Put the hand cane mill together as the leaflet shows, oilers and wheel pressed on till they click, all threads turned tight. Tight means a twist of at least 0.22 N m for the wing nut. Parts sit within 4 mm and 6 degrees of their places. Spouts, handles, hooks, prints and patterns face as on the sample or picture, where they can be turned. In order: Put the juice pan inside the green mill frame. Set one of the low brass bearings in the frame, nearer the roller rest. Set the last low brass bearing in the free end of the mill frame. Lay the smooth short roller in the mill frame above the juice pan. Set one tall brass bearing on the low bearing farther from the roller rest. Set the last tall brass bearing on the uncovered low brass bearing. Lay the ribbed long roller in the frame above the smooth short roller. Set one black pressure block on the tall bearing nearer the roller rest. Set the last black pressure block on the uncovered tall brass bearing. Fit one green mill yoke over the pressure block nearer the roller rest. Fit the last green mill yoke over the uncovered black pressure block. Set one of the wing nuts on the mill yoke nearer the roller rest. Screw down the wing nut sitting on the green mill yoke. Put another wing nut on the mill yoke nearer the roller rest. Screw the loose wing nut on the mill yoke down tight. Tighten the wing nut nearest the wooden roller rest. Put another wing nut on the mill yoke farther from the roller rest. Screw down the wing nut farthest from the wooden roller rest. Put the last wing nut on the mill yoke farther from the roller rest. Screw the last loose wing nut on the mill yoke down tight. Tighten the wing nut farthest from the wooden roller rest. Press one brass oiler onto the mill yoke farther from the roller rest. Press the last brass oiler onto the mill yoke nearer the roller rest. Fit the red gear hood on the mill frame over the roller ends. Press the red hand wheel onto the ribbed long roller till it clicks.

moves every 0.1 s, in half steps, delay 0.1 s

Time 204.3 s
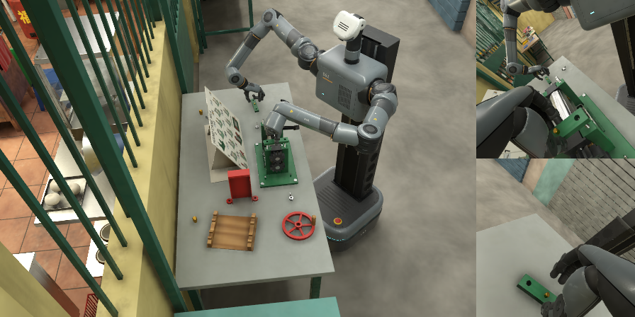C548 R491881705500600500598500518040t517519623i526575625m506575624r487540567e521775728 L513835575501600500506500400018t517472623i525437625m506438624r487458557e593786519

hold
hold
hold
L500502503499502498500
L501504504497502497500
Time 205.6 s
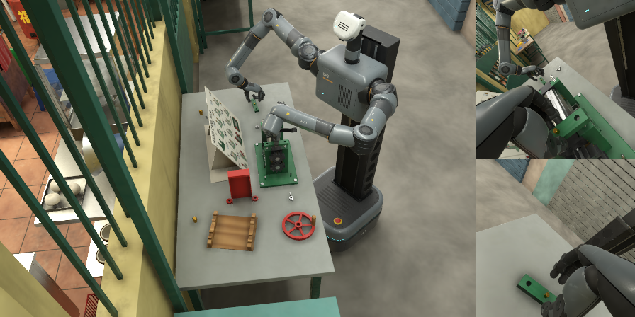C548 R491881705500600500598500518040t517519623i526575625m506575624r487540567e521775728 L513839576503600499503499400018t516472623i525437625m506437624r486457556e590788520

R503524495 L500512500
R502532496499500498500 L500518500
R500534497 L500520500
R500528500 L503518500
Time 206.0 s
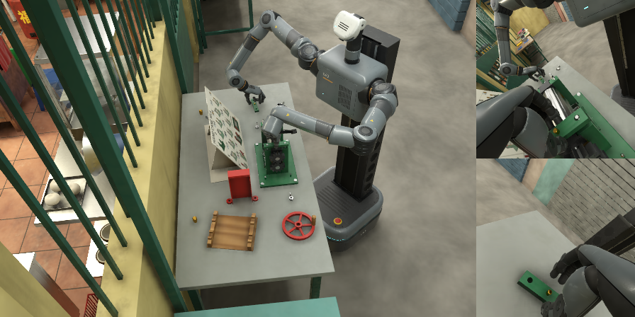C548 R491886704500600500598500518040t517519623i526575625m506575624r487540567e518776726 L512842576503600499503499400018t516472623i525437625m506437624r486457556e590789520

R502518499 L503510500e500496500
R503508500
hold
hold
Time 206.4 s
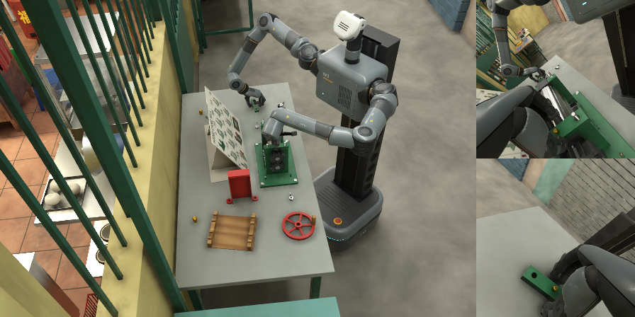C548 R492889704500600500598500518040t517518623i526574624m506575624r487540567e515777725 L513844576503600499503499400018t516472623i525437625m506438624r486457556e590789520

R500506500t500506500i500496500m500496500 Lt502484495i499509497m500508497
L498502501t499500500i500501500m500501500
Rm500496500 Lt500501500i500499500m500499500
Rt500505500i500496500m500496500 Lt500501500i500498500m500498500
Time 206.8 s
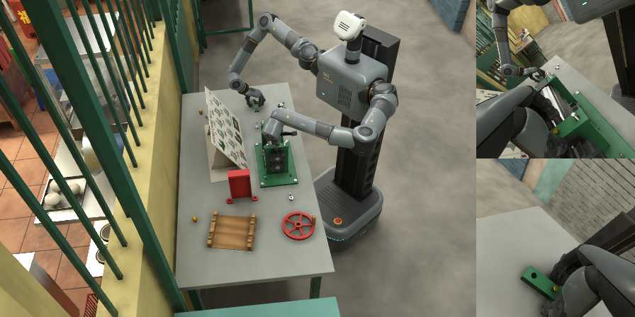C548 R492889704500600500598500518035t517519624i526571624m506571624r487540567e516777725 L513844576503600499503499400021t516474624i525437625m506437624r486457556e590789520

Rt500505500i500496500m500496500 Lt500501500i500498500m500497500
Rt500505500i500496500m500496500 Lt500502500i500497500m500497500
Rt500506500i500496500m500496500 Lt501507500i501492500m500490501r500502504
Ri500496500m500496500 L500502500m500489501r500503506
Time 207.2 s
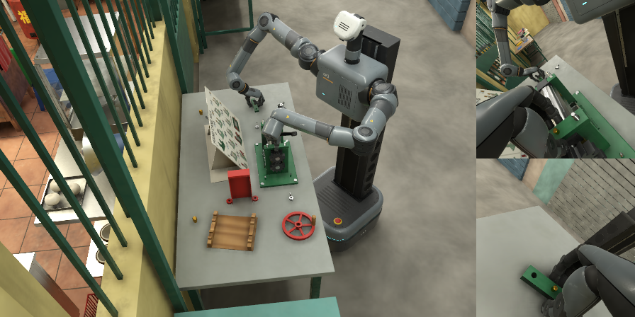C548 R491889704499600500598501518029t517521624i525567624m506566624r487540567e516777725 L513844576503600499503499400027t516477623i525432625m506434624r486458557e590789520

R501506502t500507499i500496500m500498500 Lt501506500m500490501r500502508
Rt500508499i500495500m500501500 Lm500498500
Ri500495500 Lm500502500r500500504
Rt500503500i500495500
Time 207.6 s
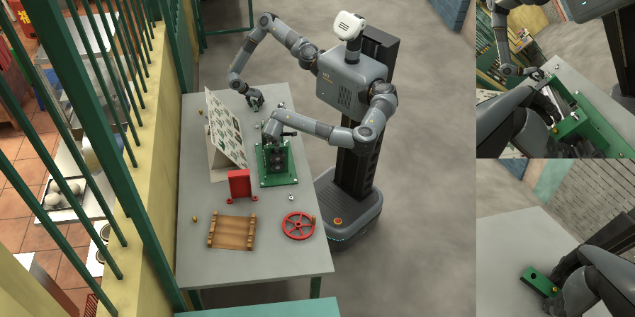C548 R492889704500600500598500518023t517525624i525564625m506566624r487540567e516777725 L513845576503600499503499400038t516481623i526427625m506426625r487460565e590790520

Rt501506499i500497499m500497499 Lt502501500r500500502
Rt502519495i499492497m500491497r500500497 Lt502500500
Rt503530489i499486494m500486494 Lt502499500
Rt504532487i499485494m500487494r500500497
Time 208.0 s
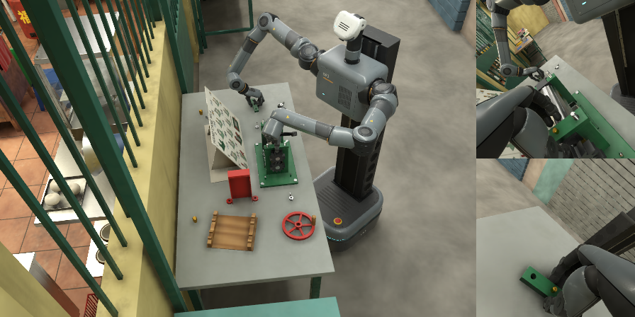C548 R491889704500600500598500518019t517527623i525562624m506563623r487540564e516777725 L513845576503600499503499400038t517482623i526427625m506427625r487460567e590790520

R501502502t504532488i499484494m500487495r500500497 L498496501t501498500
R502496499500498500500t504531488r500500497 L500488500
R498482491500494500500r500500497 L500474500500498500500
R492460478500486500500r500500497 L502462496500494500500t499498500
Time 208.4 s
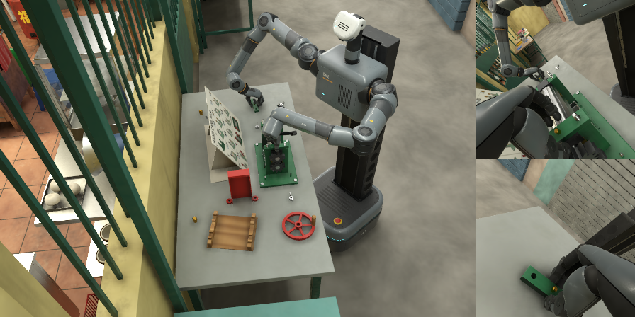C548 R491889704500600500598500519018t516528623i525563624m506563624r487540561e516777725 L513843576504600499503499400036t518480623i526427625m506427625r487460567e590789520

R490442462500478500500 L504456486498488501500t499499500i500501500m500501500
R488430448500472500500m500486494r500501497 L505458475500482503500t500493499i500504499m500504499r500500499
R488424438500468500500 L505468465501474502500t500499500i500501500m500501500r500500501
R488424432500464500500 L506480457500468500500r500500501
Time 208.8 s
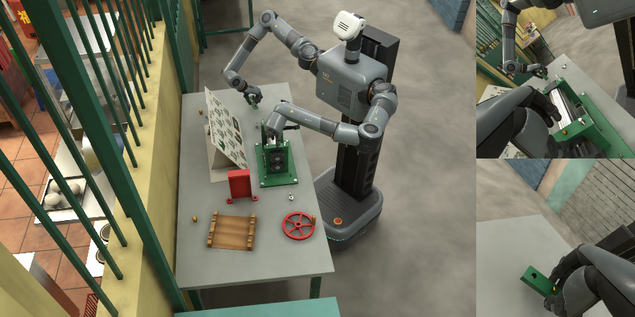C548 R489874693500600499592501539018t516528623i525563624m506563624r487541557e518775726 L513833571502600499517499401030t517476623i526430624m506430624r487460566e596785517

R494426430500464503500r500501499 L508494452500464500500r500500501e550484482
R497428427497464505500 L511506450500462500500i500499500m500499500e551484484
R505430427494464508500 L512514449500464500500r500500499
R509434426494466508500 L512522451500464500500
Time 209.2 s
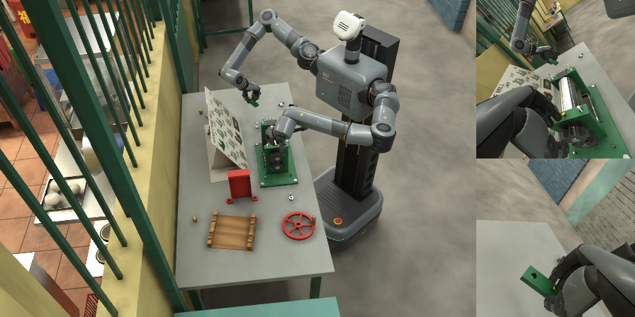C548 R488858677496600496577505563018t516528623i525563624m506563624r487542557e516774724 L515834560503600500543498410033t517478623i526428625m506428625r487460567e607782514

R512438426494466508500 L513530456500462503500
R515440423491464508500 L513536459500462503500
R519444422489464506500 L512538461500464500500
R522446420491466505500 L512542464500464500500
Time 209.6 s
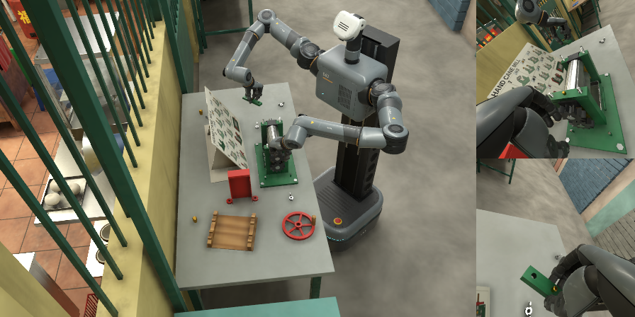C548 R490847662493599489560513579018t516528623i525563624m506563624r487542557e514773722 L517840552502600500564499423033t517478623i526428625m506428625r487460566e615782512

R525450417492466506500 L512544467498464501500
R530452416491464505500 L513546471498464501500e534498498
R534456418493464504500 L513548474498462501500e526496500
R537462416496464501500e458482436 L511548476500462503500
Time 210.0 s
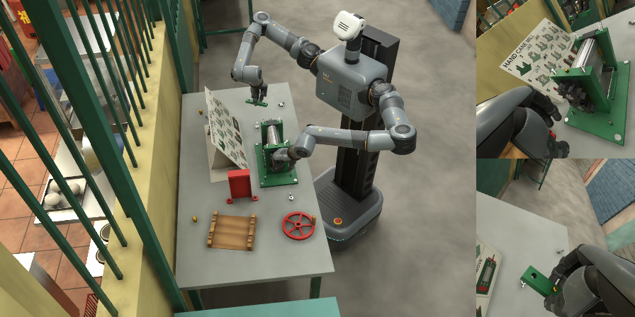C548 R497835642493598481533520592018t516528623i525563624m506563624r487542557e504771711 L520851545502600500585498447033t517478623i526428625m506428625r487460566e624783511

R538470417500466500500e457480422 L512550477501464502500
R536478421506468501500 L512552480500464500500
R535490430514470499500 L512552483500462500500
R533502439519474498500 L511552486498462501500
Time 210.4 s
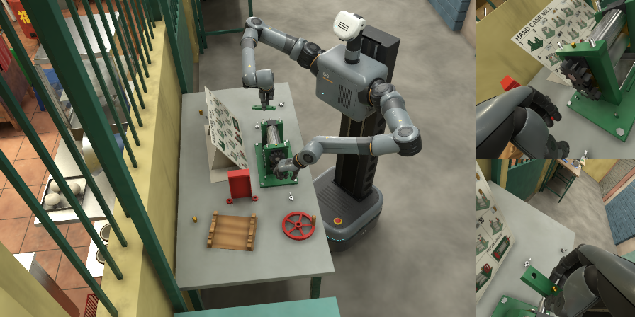C548 R505830625498599485510515598018t516528623i525563624m506563624r487542557e495767691 L523862540502600500596499473033t517478623i526428625m506428625r487460566e628786510

R529512453522478498500e481484404 L511554486498464501500
R522520467519484498500e495478419 L511554488500464503500
R515522480513488500500e500484443 L511550488500464503500
R508518491506494501500e502490467 L510544490498468501500
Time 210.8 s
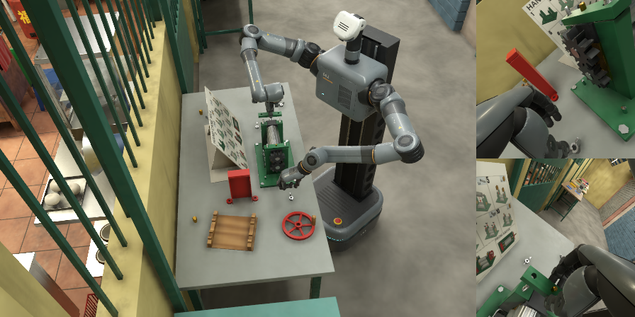C548 R510834618500600499496501600018t516528623i525563624m506563624r487542557e492764672 L525874537500600500600500500033t517478623i526428625m506428625r487460566e631796510

R503510497503498500500e501492486 L506536492498474501500
L503526497500482500500
L502514499500490500500
L502506499
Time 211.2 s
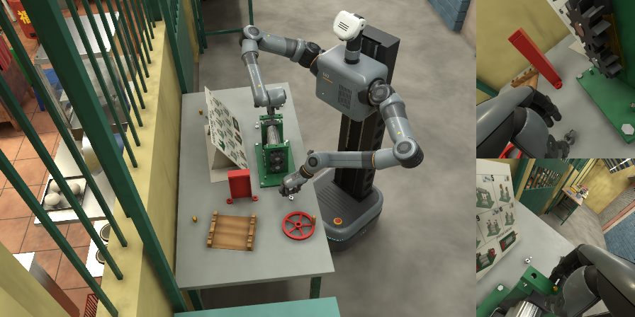C548 R511836617500600500495500600018t516528623i525563624m506563624r487542557e492764670 L526880536500600500599500514033t517478623i526428625m506428625r487460566e631801511

hold
hold
R501502504500498500500
R502506506502498499500e504492499
R501508504e505488496
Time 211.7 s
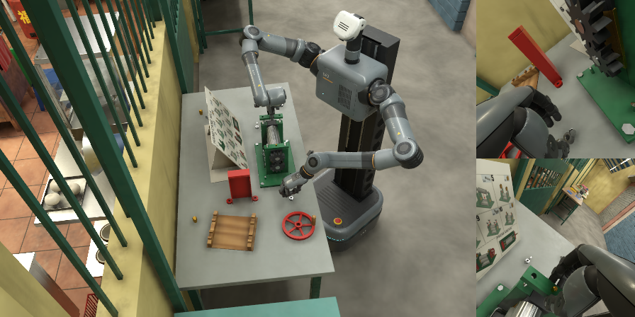C548 R511836618500600500495500600018t516528623i525563624m506563624r487542557e493763671 L526880536500600500599500515033t517478623i526428625m506428625r487460566e631802511

R503510503502498499500e503490495
R501510502e502496496
R501508502e500500497
R500502500
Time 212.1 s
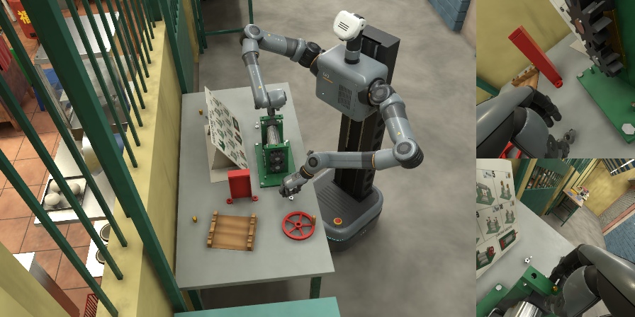C548 R511839619501600501494499600018t516528623i525563624m506563624r487542557e493762670 L526880536500600500599500515033t517478623i526428625m506428625r487460566e631802511

hold
hold
R500506500t505528490i499484495r500501500 L500506500500498500500
R500512500t504526491i499486495m500488494 L502516499
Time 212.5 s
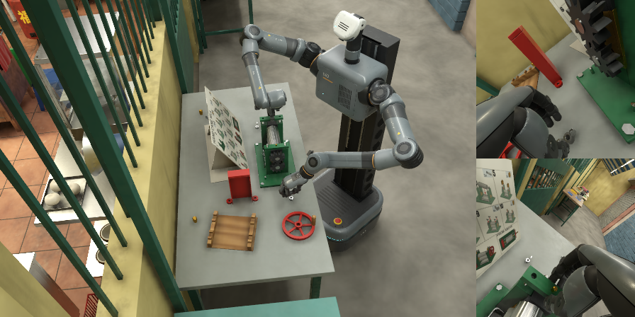C548 R511839619501600501494499600018t516528623i525563624m506563624r487542557e493762669 L526880536500600500599500515033t517478623i526428625m506428625r487460566e631802511

R500518500t504524492i499487496m500489495 L502524499
R500522500t503522493m500490495 L502530499500498500500
R500516500t503521493i499488496 L500530500
R500508500t502521494m500491496 L500526500
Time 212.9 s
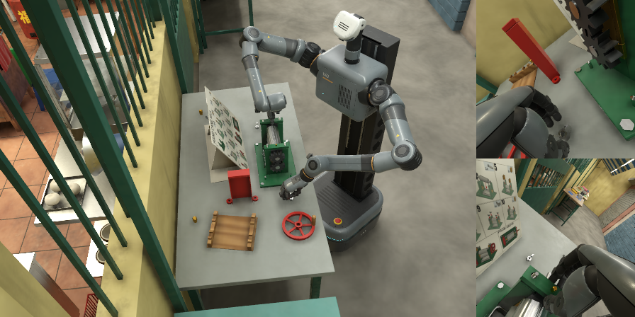C548 R511844618501600501494499600018t517528623i525563625m506562624r486543557e492764668 L526887536500600500599500517033t517478623i526428625m506428625r487460566e630807511

Rt502520494i499489496 L502518499
L500512500
hold
Rm500492497
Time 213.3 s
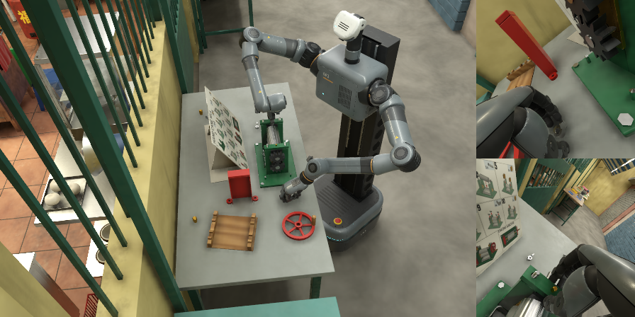C548 R511844619501600501494499600019t517527623i525563624m506562624r486543557e492764668 L526890536500600500599500517033t517478623i526428625m506428625r487460566e630808511

Rt502519495
hold
R500502500t501515496i499492497m500494497 Lt500498500i500503500m500503500
Rt500505499i500497499m500498499 Lt500496500i500505500m500505500
Rt500499500i500501500m500501500 Lt500496500m500505500
Rt500499500i500501500m500501500 Lt500496500i500505500m500505500
Rt500498500i500502500m500502500 Lt500496500i500505500m500505500
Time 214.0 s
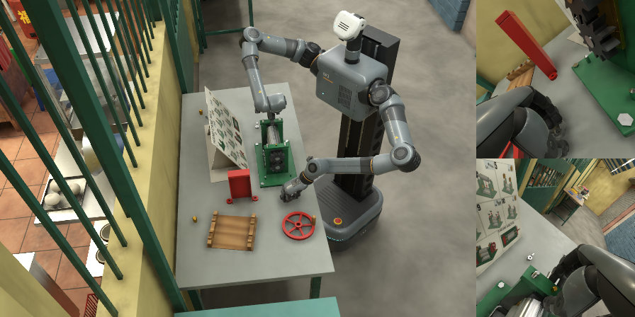C548 R511844619501600501494499600021t517526624i525564624m506563624r486543557e492764668 L526890536500600500599500517026t517475623i525432625m506432625r487460566e630808511

R500502500t500498500i500502500m500502500 Li500505500m500505500
Rt500495500i501507500m500506500r500499502 Lt500496500i500505500m500505500
Rt500495500i501507500m500508501r500499505 Lt500496500i500505500m500505500
Rt500497500r500497506 Lt500496500i500505500m500505500
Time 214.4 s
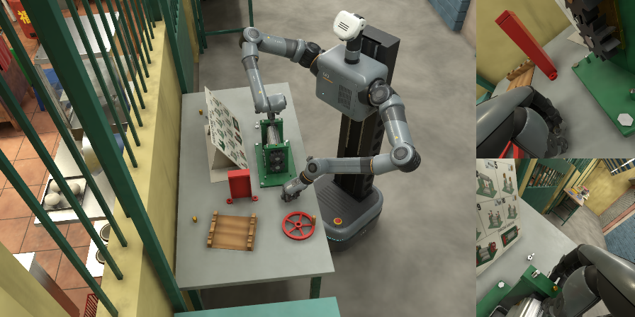C548 R511844619501600501494499600030t517522624i526569624m506568624r487542558e492764668 L526890536500600500599500517016t517471623i525439625m506439625r487460566e630808511

Rr500498506 Lt500496500i499505500m500506500
Rr500499505 Lt500501500i500501500m500506500
Lt500493498i500503498m500503498
Rr500500502 Lt501484495i500506497m500505496r500500497
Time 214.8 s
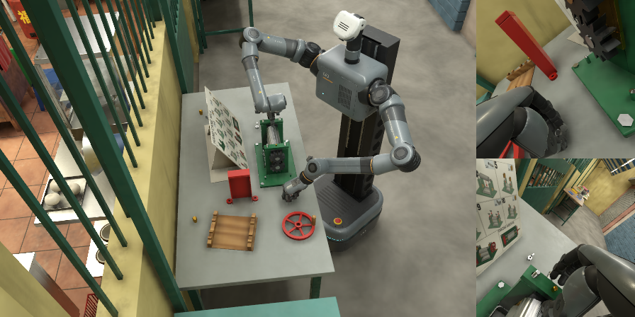C548 R511844619501600501494499600036t517520624i526572624m506573624r487540564e492764668 L526889536500600500599500517011t517471624i524442625m506444626r487460566e630808511

Rt500501500 Lt502481494i499507497m500505496
R500498500 Lt502486496i499506498m500505497r500500497
R500492500 L500494500i499507498m500506497r500500497
R501482502 L500484503500498500500r500500497
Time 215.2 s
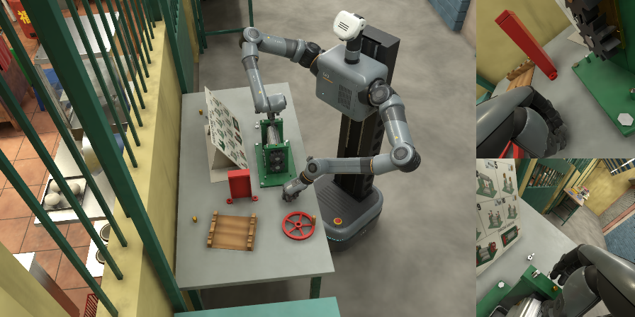C548 R511844619501600501494499600035t517521624i526572624m506573624r487540566e492764668 L526890536500600500599500517008t517468623i524442624m506443624r487460564e630808511

R498468507499502498500 L498464507500492500500r500500497
R491458515496506498500t500497500i500503500m500503500 L496446511500486500500
R483454530489510499500t500491500i501508500m500508500 L494424518500478500500r500499497
R476458543485516497500t500486500i501513500m500513500 L490410526500472500500e483468495
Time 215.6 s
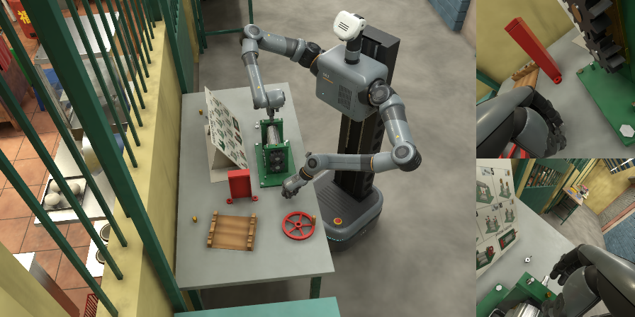C548 R510838620502600500496500600036t517521624i526573624m506573625r487540566e493762673 L526883537500600500598500522009t517468623i524442624m506443624r487460560e630806511

R469466551482522497500t500484500i501515500m500515500 L487404534500468500500t502486496r500499498
R469476551482528497500t500489500 L484404537500466500500t502484495i499508497m500507497r500499499
R474486544483532498500 L482406541500466500500t502482494i499509496m500508496r500499499
R478492539485532497500 L477410545499464498500i499510496m500509496r500499499
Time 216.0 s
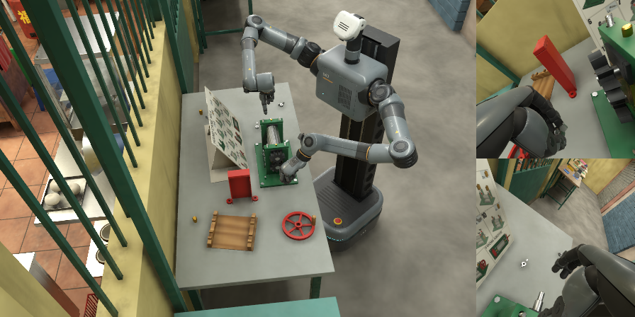C548 R504830629503599486512514598069t517504624i527589625m506589625r487540566e498763694 L523862543499600500590500544008t517468623i524442624m506443624r487458557e625800510

R479494535486534499500 L472414548500464497500t503482494e411476511
R479494535487534497500 L467420555502466499500i499509497e403472517
R479494538487534497500 L461428563500466500500
R478496536489534499500 L458438568499466498500
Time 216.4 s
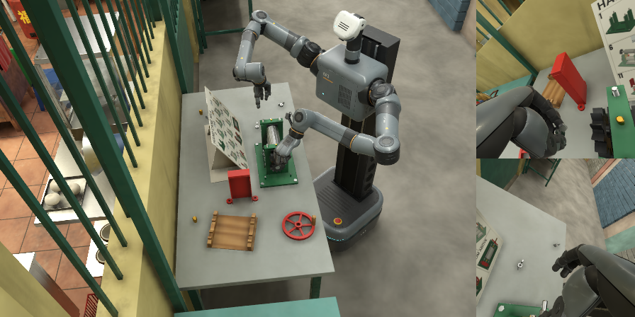C548 R500829637499597475537524590072t517502624i528590625m506591625r487540566e505766709 L517844554500600501575500567008t517468623i524443624m506443624r486457556e608795512

R479496535492536499500 L455456571499466498500e390470551
R479496535490536498500 L455474571500468500500e402444560
R479496535490536498500 L460494561500472500500e423444555
R481496536493536498500 L470508545500480500500e446460547
